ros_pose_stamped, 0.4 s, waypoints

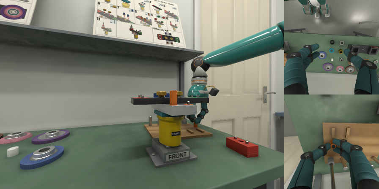R 498 -374 51, 1 8 -100, 5 100 8, 3, tips 0 -10 145, 12 11 147, -12 11 146. L 320 210 233, 0 -1 -100, 4 100 -1, 64, tips 0 41 145, 12 -40 147, -12 -40 147. Base. Head -18 0. Camera 185 -28 158, 95 -31 0, -31 -95 0
right_pose: {position: {x: 0.4976, y: -0.3739, z: 0.0513}, orientation: {x: 0.024, y: 0.999, z: 0.041, w: 0.002}}
right_gripper: {position: 0.0034}
right_thumb: {thumb_x: 0.0000, thumb_y: -0.0099, thumb_z: 0.1453}
right_index: {index_x: 0.0115, index_y: 0.0105, index_z: 0.1468}
right_middle: {middle_x: -0.0115, middle_y: 0.0107, middle_z: 0.1459}
left_pose: {position: {x: 0.3201, y: 0.2100, z: 0.2334}, orientation: {x: 0.021, y: 1.000, z: -0.005, w: 0.001}}
left_gripper: {position: 0.0639}
left_thumb: {thumb_x: 0.0000, thumb_y: 0.0411, thumb_z: 0.1452}
left_index: {index_x: 0.0115, index_y: -0.0399, index_z: 0.1465}
left_middle: {middle_x: -0.0115, middle_y: -0.0399, middle_z: 0.1466}
base: {forward: 0.0000, left: 0.0000, turn_left: 0.000}
head: {pan: -0.315, tilt: 0.001}

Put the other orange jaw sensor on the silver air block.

right_pose: {position: {x: 0.4481, y: -0.3298, z: 0.1524}, orientation: {x: 0.023, y: 0.999, z: 0.045, w: 0.004}}
right_gripper: {position: 0.0000}
right_thumb: {thumb_x: 0.0000, thumb_y: 0.0002, thumb_z: 0.1407}
right_index: {index_x: 0.0115, index_y: 0.0011, index_z: 0.1434}
right_middle: {middle_x: -0.0115, middle_y: 0.0050, middle_z: 0.1438}
left_pose: {position: {x: 0.3201, y: 0.2101, z: 0.2334}, orientation: {x: 0.021, y: 1.000, z: -0.005, w: 0.002}}
left_thumb: {thumb_x: 0.0000, thumb_y: 0.0409, thumb_z: 0.1452}
left_index: {index_x: 0.0115, index_y: -0.0394, index_z: 0.1465}
left_middle: {middle_x: -0.0115, middle_y: -0.0393, middle_z: 0.1466}
base: {forward: -0.0002, left: 0.0002, turn_left: 0.000}
head: {pan: -0.313, tilt: 0.001}
